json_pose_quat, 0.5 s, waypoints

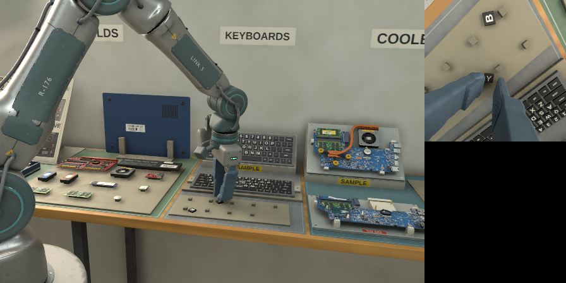R 531 -127 28, 7 10 -99, 50 86 12, 18. Base. Camera -217 -658 427, 77 58 -27, 60 -80 2
{"arm": {"position": [0.531, -0.127, 0.028], "rotation": [0.021, 0.262, 0.963, 0.056], "gripper": 0.018}, "base": [0.000, 0.000, 0.000]}

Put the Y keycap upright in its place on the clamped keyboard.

{"arm": {"position": [0.530, -0.128, 0.024], "rotation": [0.021, 0.263, 0.963, 0.056], "gripper": 0.012}}
